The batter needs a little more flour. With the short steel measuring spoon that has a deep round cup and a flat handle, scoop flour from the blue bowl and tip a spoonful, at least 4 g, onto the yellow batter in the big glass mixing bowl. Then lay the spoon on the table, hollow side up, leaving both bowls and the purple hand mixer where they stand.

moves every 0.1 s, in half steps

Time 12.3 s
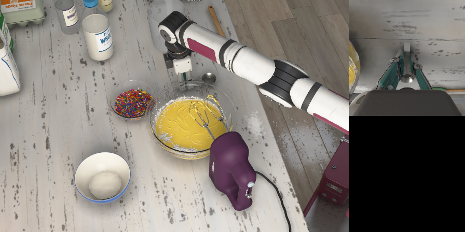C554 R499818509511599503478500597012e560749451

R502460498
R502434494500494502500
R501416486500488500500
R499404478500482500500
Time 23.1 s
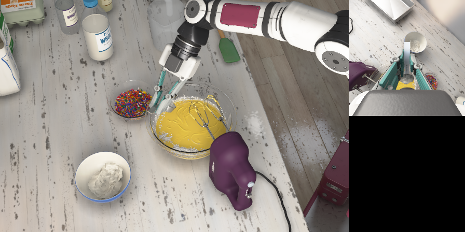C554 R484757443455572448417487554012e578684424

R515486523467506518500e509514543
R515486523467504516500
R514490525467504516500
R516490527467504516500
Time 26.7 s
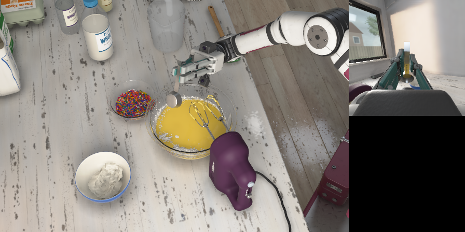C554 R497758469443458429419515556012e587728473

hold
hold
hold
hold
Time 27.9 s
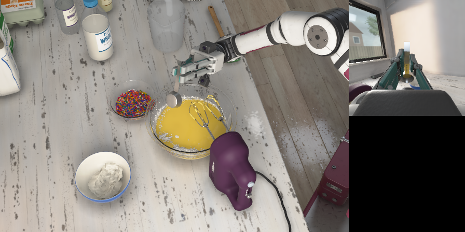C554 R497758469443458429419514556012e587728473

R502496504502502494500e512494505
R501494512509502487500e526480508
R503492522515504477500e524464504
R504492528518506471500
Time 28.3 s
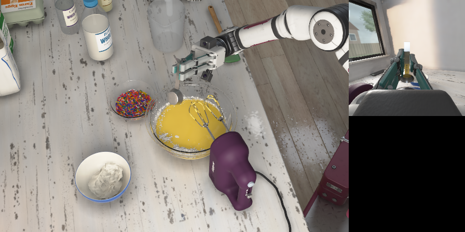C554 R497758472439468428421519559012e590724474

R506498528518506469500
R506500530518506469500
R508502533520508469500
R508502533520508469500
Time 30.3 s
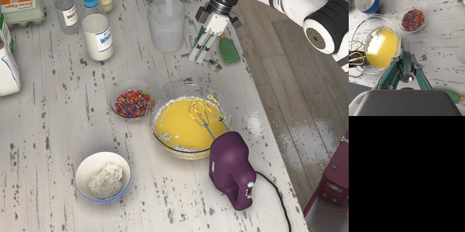C554 R507783506460585466475526593012e580708457

R503556516520508469500
R503560514518508469500
R503560510518508469500
R501558508520506469500
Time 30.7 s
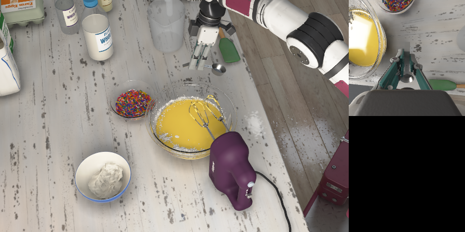C554 R508797509479596480486517597012e571716453

R500558506520506469500
R500558506520508469500
R500554504520508471500
R500550502518506473500
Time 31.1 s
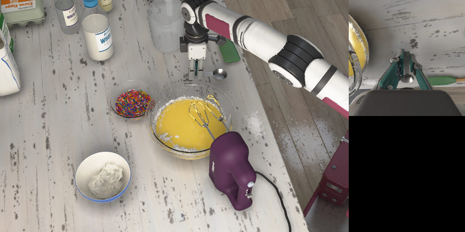C554 R507810511501600495494505600012e562729449

R500538502511504483500
R502528500504502492500
R504516500
R502508498
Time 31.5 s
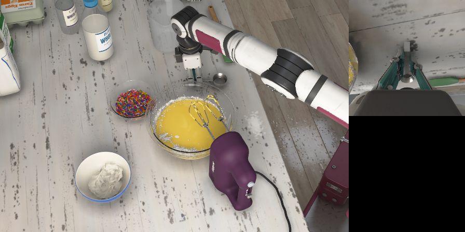C554 R507817511510599500496500600012e560737448

R502502498500500500500
hold
hold
R502498500500500500500
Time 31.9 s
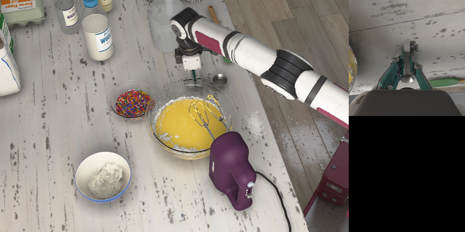C554 R507818511510599500496500600012e560737448

hold
R502496500500500500526
hold
hold
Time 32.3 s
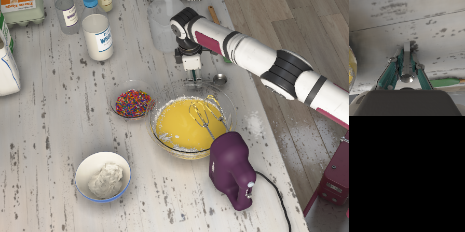C554 R507818511511599500496500600029e560738449

hold
hold
hold
R500488498
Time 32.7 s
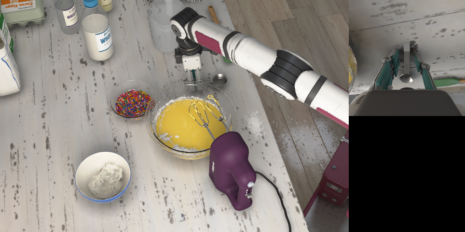C554 R507818511511599500496500600038e560738449

R500474498
R498452500
R498428500
R498410500
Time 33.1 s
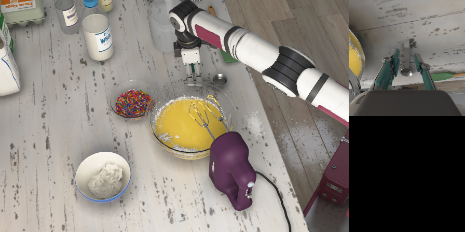C554 R507808511511599500496500600038e561734448

R500406500
R500418498
R500444498
R500468498
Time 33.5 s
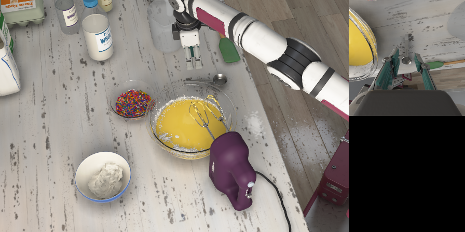C554 R506791511510599500496500600038e563729450

hold
hold
hold
hold
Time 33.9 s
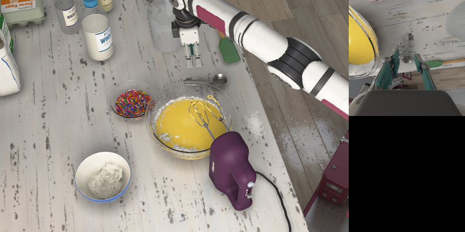C554 R506790511511599500496500600038e563730450

hold
hold
hold
hold
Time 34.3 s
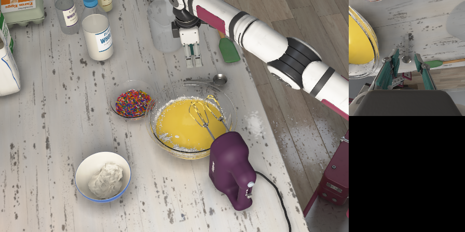C554 R506790511511599500496500600038e563730450

hold
hold
hold
hold
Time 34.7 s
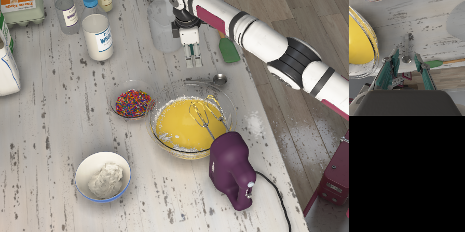C554 R506790511511599500496500600038e563730450

hold
hold
hold
hold
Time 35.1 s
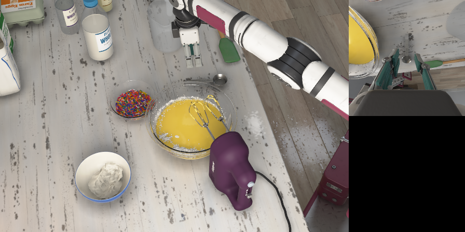C554 R506790511511599500496500600038e563730450

hold
hold
hold
hold
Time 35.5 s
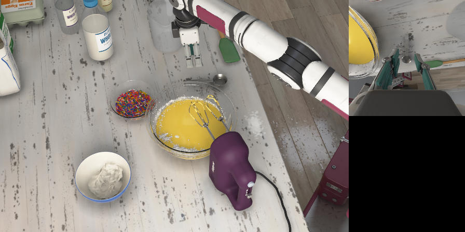C554 R506790511511599500496500600038e563730450

done
